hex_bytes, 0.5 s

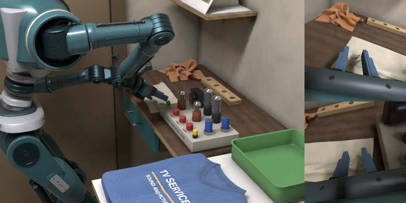R 34 716 1648, 75 54 38, 45 0 -89, 29. L -54 718 1824, 82 31 48, 50 1 -87, 30. Base. Camera 1567, 0 41 91, 100 1 0

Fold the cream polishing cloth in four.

8C37FC71B800800800BDA8FA7EE778800800800BB3800800800
